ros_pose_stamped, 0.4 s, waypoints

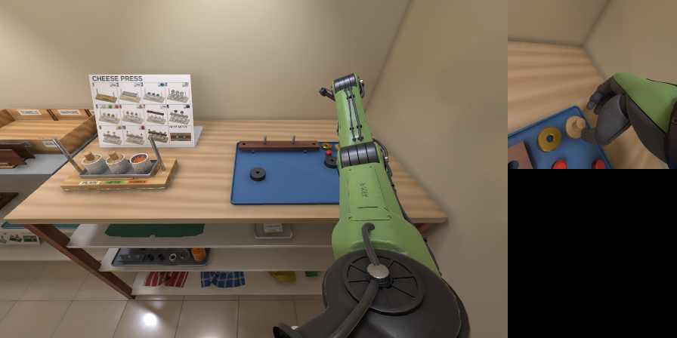R 431 -761 955, -1 0 -100, -7 -100 0, 33, tips 15 23 124, 23 71 125, 6 71 125, -10 40 66. Base. Head -38 41. Camera 116 -52 1352, 59 -46 -66, -61 -79 0
pose: {position: {x: 0.4308, y: -0.7606, z: 0.9547}, orientation: {x: -0.999, y: 0.037, z: 0.006, w: 0.000}}
gripper: {position: 0.0335}
thumb: {thumb_x: 0.0147, thumb_y: 0.0228, thumb_z: 0.1242}
index: {index_x: 0.0234, index_y: 0.0714, index_z: 0.1255}
middle: {middle_x: 0.0057, middle_y: 0.0712, middle_z: 0.1251}
ring: {ring_x: -0.0098, ring_y: 0.0399, ring_z: 0.0661}
base: {forward: 0.0000, left: 0.0000, turn_left: 0.000}
head: {pan: -0.661, tilt: 0.721}

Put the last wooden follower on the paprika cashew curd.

pose: {position: {x: 0.4269, y: -0.7696, z: 0.9277}, orientation: {x: -0.998, y: 0.059, z: 0.000, w: 0.001}}
gripper: {position: 0.0340}
thumb: {thumb_x: 0.0148, thumb_y: 0.0220, thumb_z: 0.1242}
index: {index_x: 0.0234, index_y: 0.0715, index_z: 0.1255}
ring: {ring_x: -0.0098, ring_y: 0.0398, ring_z: 0.0661}
base: {forward: 0.0000, left: 0.0000, turn_left: 0.001}
head: {pan: -0.658, tilt: 0.722}
